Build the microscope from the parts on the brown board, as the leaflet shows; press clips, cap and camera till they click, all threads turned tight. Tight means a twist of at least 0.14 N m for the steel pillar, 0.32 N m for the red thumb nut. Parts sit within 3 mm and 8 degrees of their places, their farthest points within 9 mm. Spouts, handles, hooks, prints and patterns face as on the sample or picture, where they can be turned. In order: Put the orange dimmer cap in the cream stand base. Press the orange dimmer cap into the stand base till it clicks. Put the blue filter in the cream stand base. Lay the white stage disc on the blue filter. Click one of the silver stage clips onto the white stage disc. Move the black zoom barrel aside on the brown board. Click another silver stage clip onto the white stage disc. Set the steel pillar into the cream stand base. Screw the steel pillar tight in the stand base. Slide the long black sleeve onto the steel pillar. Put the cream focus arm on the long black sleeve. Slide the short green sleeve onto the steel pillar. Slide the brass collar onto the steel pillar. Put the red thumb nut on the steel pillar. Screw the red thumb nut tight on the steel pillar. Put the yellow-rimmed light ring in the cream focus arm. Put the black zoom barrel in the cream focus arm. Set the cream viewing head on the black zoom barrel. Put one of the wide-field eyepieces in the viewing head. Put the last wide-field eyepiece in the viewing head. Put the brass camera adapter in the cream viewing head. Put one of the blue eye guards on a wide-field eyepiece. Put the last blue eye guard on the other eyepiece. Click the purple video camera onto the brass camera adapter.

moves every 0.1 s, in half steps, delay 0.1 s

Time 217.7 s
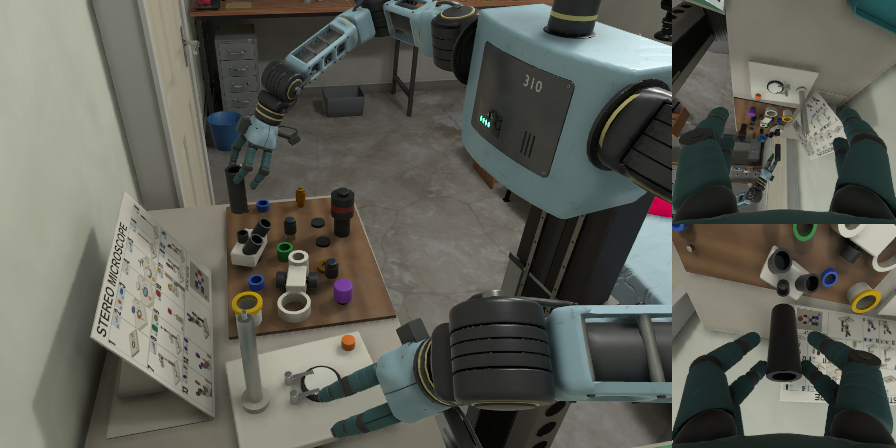C536 R451641485458589481543501410049t518468631i519532631m481525631r481475631e524571548 L516618335475584548411500454112t519566631i519434631m481434631r481566631e606563309

R527456371500474500500e436502461
R525456371498476499500e432498453
R527456371498476499500e429496444
R527458371498474499500e429498437
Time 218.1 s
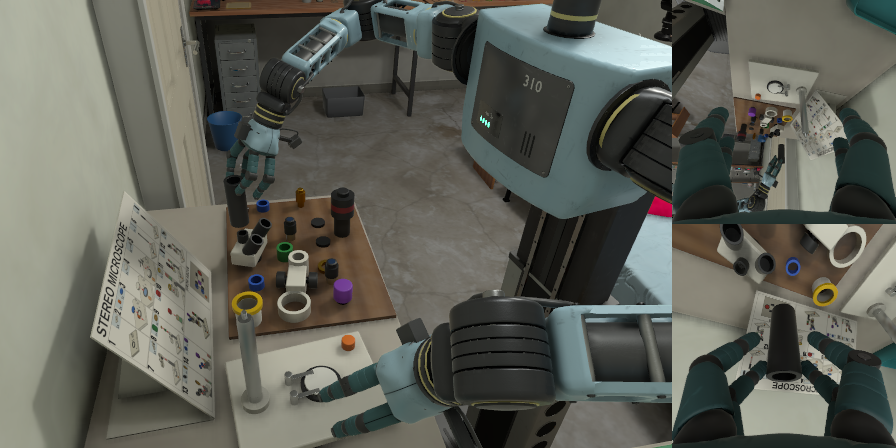C536 R455634463462589475556501417049t518468631i519532631m481525631r481475631e513571540 L516618335475584548411500454112t519566631i519434631m481434631r481566631e606563309

R527458371498474499500e431492434
R526456373497474501500
R526456373497474501500
R526456373497474503500
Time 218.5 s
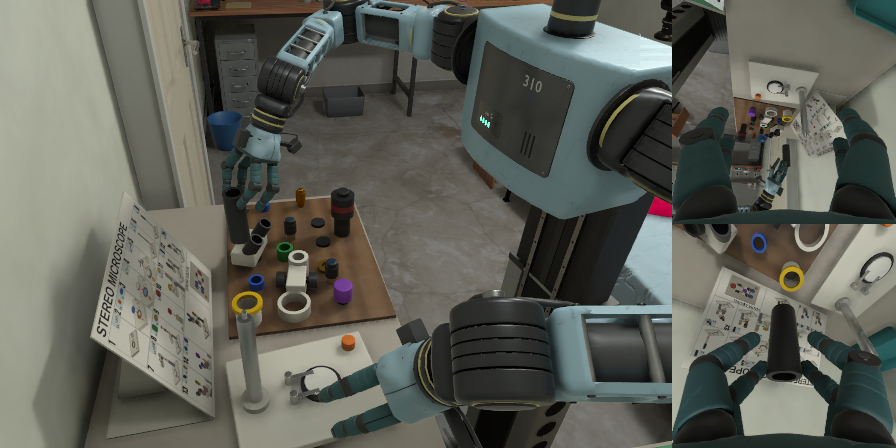C536 R459627441466589469568500426049t518468631i519532631m481525631r481475631e502570528 L516618335475584548411500454112t519566631i519434631m481434631r481566631e606563309

R526456373497476503500
R527458371495476502500
R527460371495476502500e456488400
R527464371495474502500e466488398
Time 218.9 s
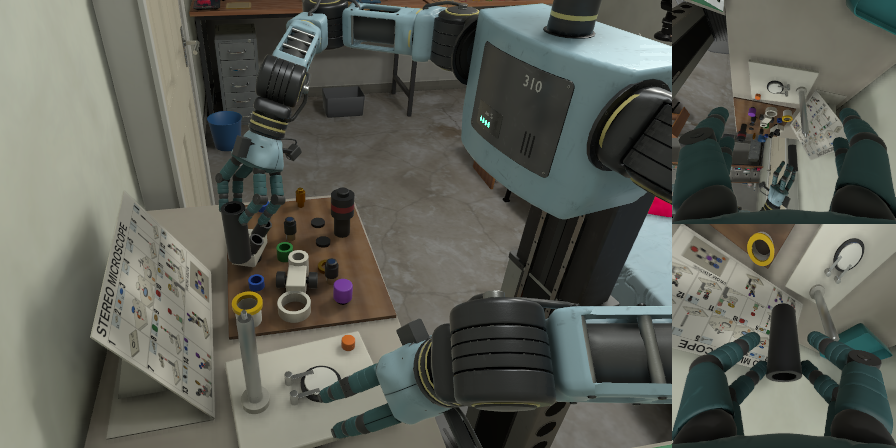C536 R463620419470588464577500437049t518468631i519532631m481525631r481475631e493568512 L516618335475584548411500454112t519566631i519434631m481434631r481566631e606563309

R526470378495476502500e472486398
R525478388496478505500
R521488410496484505500
R514500433497488503500
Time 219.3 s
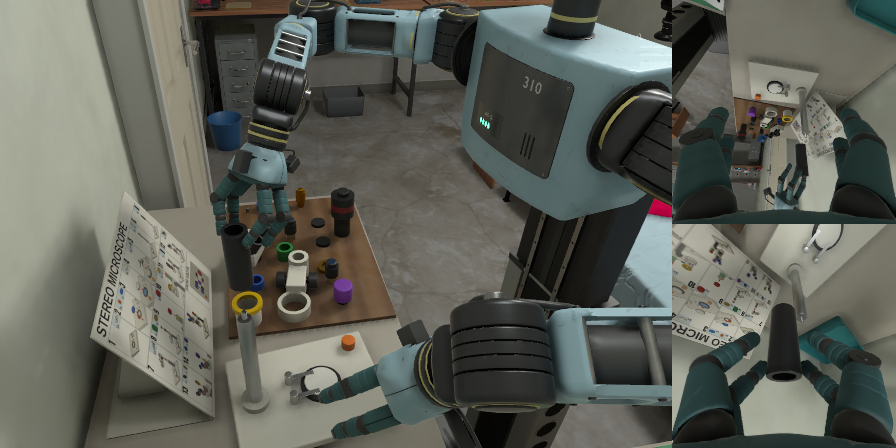C536 R467616398474587459585500448049t518468631i519532631m481525631r481475631e489566496 L516618335475584548411500454112t519566631i519434631m481434631r481566631e606564309

R508510460
R506516479497496501500
R503514493
hold
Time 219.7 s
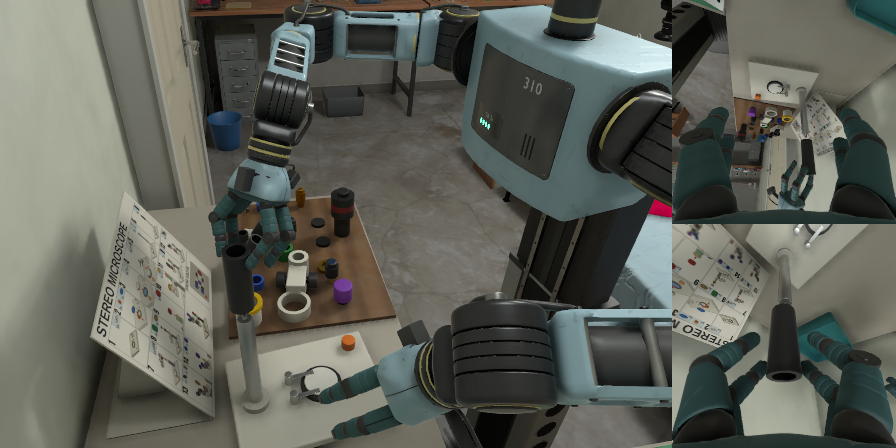C536 R469618390476587457587500452049t518468631i519532631m481525631r481475631e488568490 L516618335475584548411500454112t519566631i519434631m481434631r481566631e606564309

hold
R503498503
R503498503
hold
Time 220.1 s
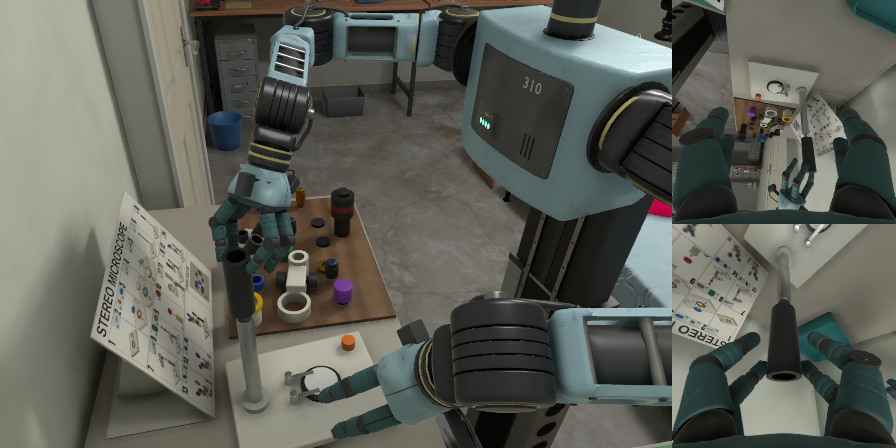C536 R469618390475587456588501452049t518468631i519532631m481525631r481475631e488568490 L516618335475584549411500454112t519566631i519434631m481434631r481566631e606564309

hold
hold
hold
R502498507
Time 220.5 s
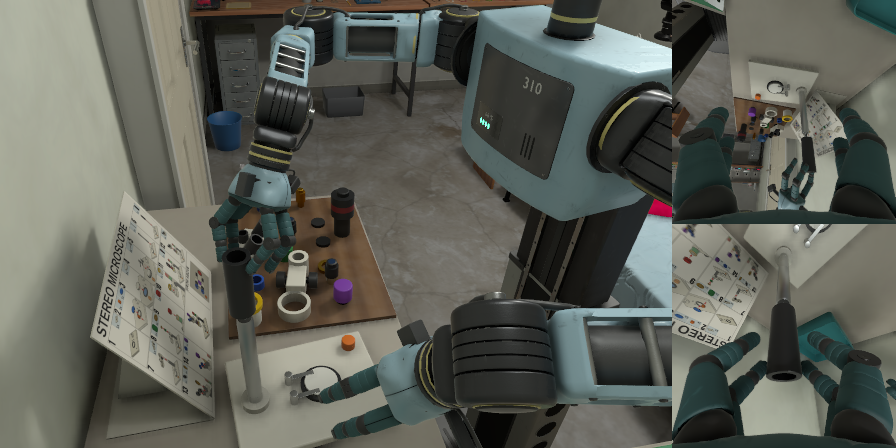C536 R469618390475587456588501452049t518468631i519532631m481525631r481475631e488568490 L516618335475584549411500454112t519566631i519434631m481434631r481566631e606564309

hold
hold
hold
hold
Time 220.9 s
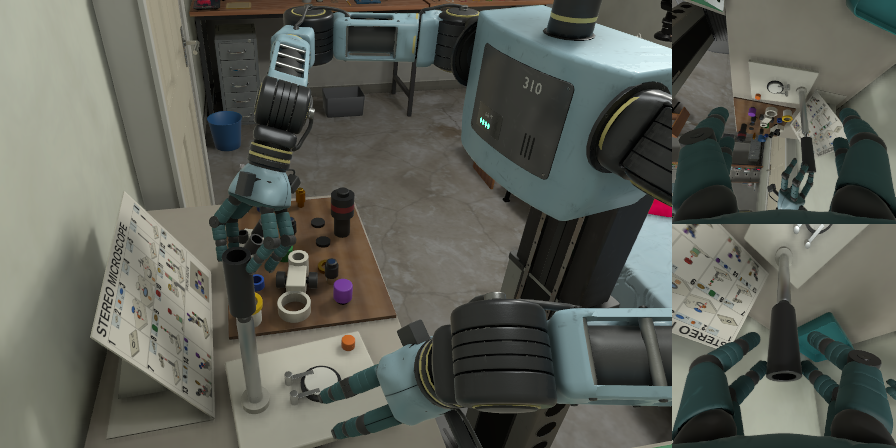C536 R469618390475587456588501452049t518468631i519532631m481525631r481475631e488568491 L516618335475584549411500454112t519566631i519434631m481434631r481566631e606564309

R500500504
R500504504
R502510505498500499500
R502512505
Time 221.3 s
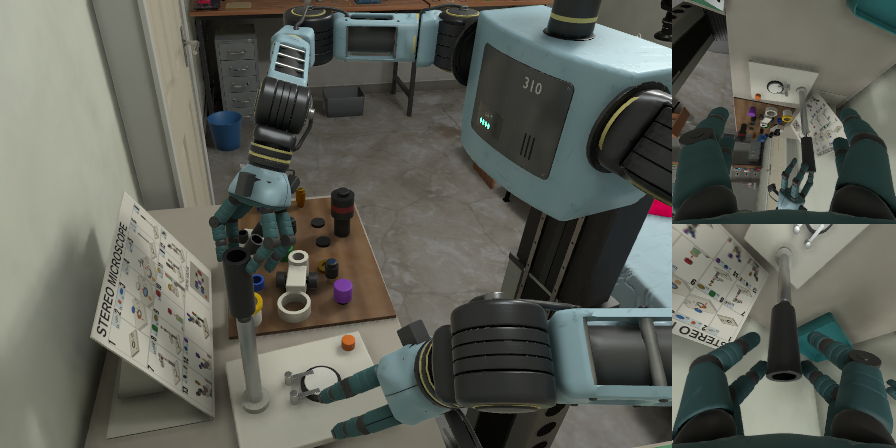C536 R468619390475587456588500452049t518468631i519532631m481525631r481475631e488569491 L516618335475584549411500454112t519566631i519434631m481434631r481566631e606564309

R502512505499500497500
R500512504
R501510503
R503510503
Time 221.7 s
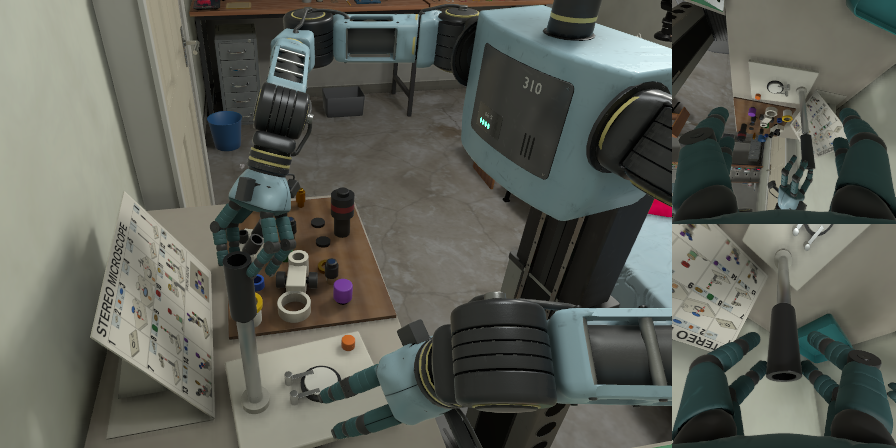C536 R468621390477587456588499452049t518468631i519532631m481525631r481475631e488570491 L516618335475584549411500454112t519566631i519434631m481434631r481566631e606564309

R503508503
R503510503
R501510503
R501510503
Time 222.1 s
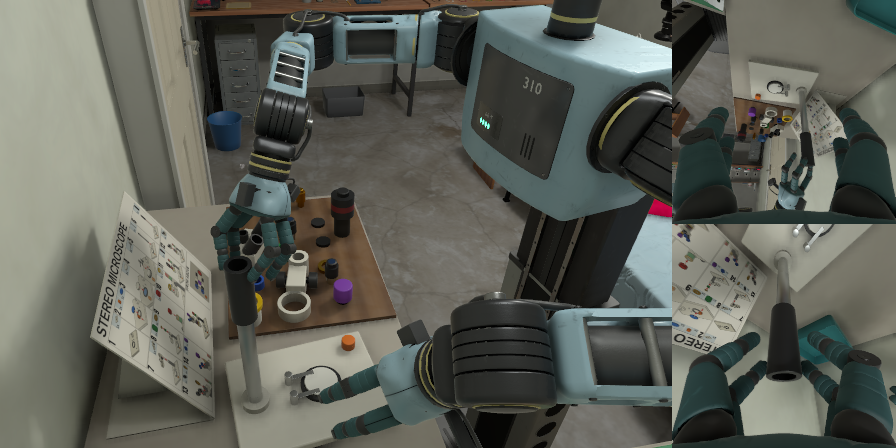C536 R468623390477587456588499452049t518468631i519532631m481525631r481475631e488571491 L516618335475584549411500454112t519566631i519434631m481434631r481566631e606564309

R503510503
R502510505
R502508505
hold
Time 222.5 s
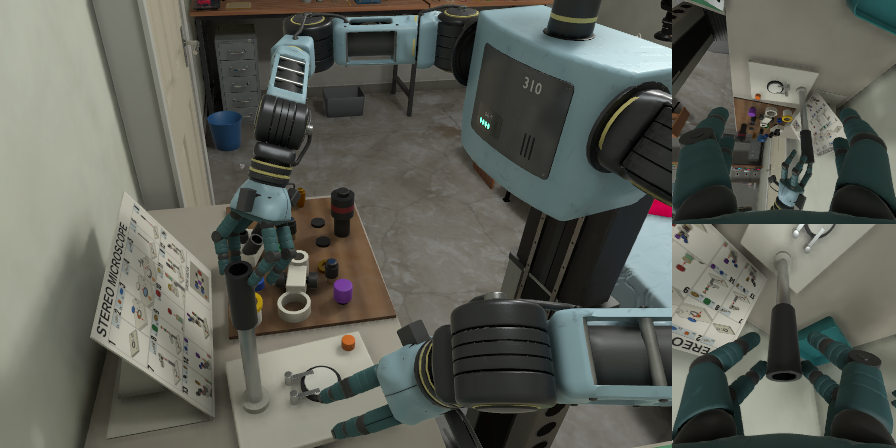C536 R468625390477587456588499452049t518468631i519532631m481525631r481475631e488572491 L516618335475584549411500454112t519566631i519434631m481434631r481566631e606564309

R501500503
hold
hold
R503522503
R503546503
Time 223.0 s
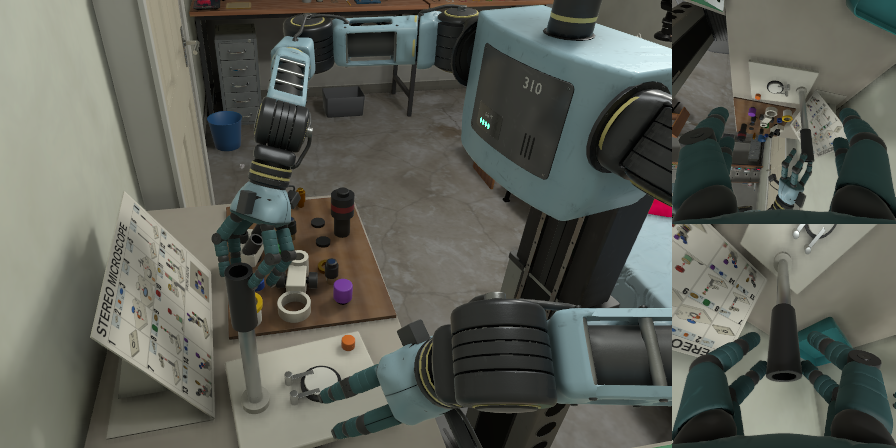C536 R468626390477587456588499452049t518468631i519532631m481525631r481475631e489572491 L516618335475584549411500454112t519566631i519434631m481434631r481566631e606564309

R503572503
R502586505
R502592505e505538487
R503594503e506536485
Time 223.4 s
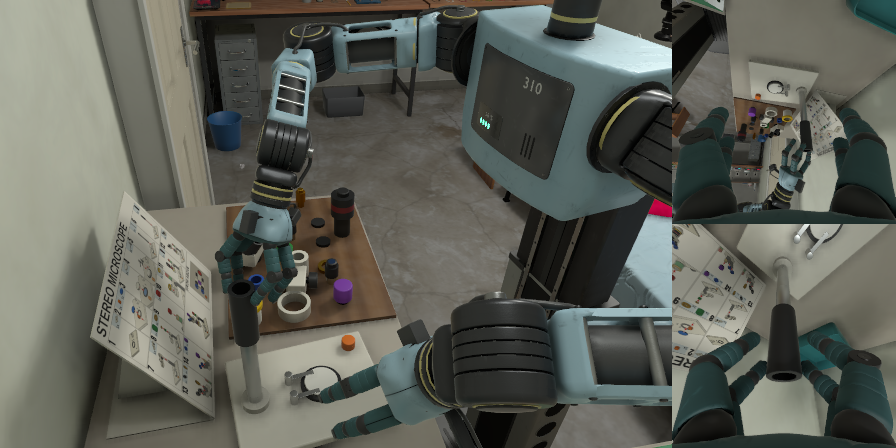C536 R468638390477587456588499452049t518468631i519532631m481525631r481475631e489579490 L516618335475584549411500454112t519566631i519434631m481434631r481566631e606564309

R503594503499500502500
R502594505
R502594505
R502594505
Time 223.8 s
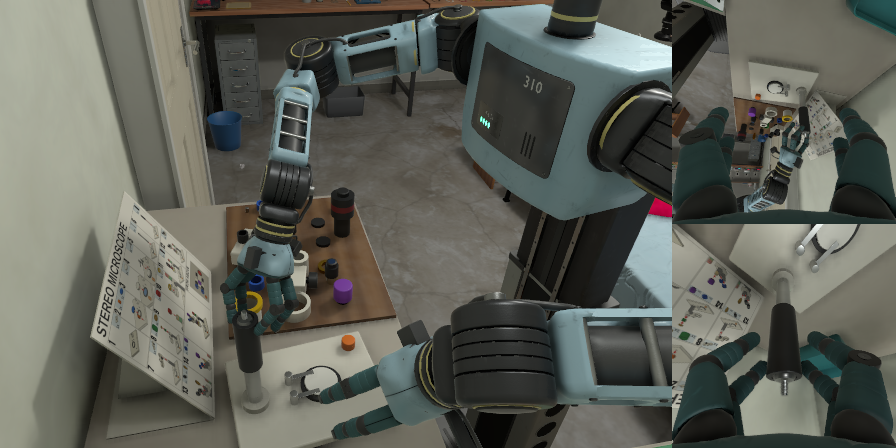C536 R468654390476587456588499452049t518468631i519532631m481525631r481475631e490585487 L516618335475584549411500454112t519566631i519434631m481434631r481566631e606563309

R502588505
R502578505
R502560505
R502542505
